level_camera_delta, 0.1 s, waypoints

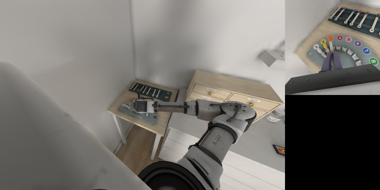R -53 542 461, -23 71 66, 94 0 33, 9. Camera 1419, 0 70 72, 100 0 0

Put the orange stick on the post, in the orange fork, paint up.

R500503500500500500491
